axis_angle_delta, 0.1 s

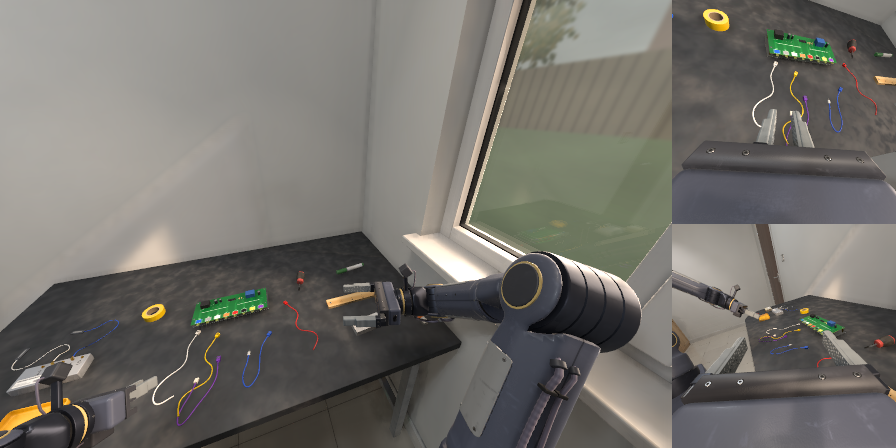R 426 -229 206, 42 91 -7, 90 -43 -12, 110. L 469 239 115, 69 -36 -63, -28 -93 23, 21. Camera 56 -37 648, 82 -35 -46, -40 -92 0

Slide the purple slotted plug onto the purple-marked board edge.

right position: 0.0 0.0 0.0; rotation: 0.05 -0.92 0.38 0.1
left position: 0.7 -1.3 -0.4; rotation: 0.64 0.44 0.63 2.4
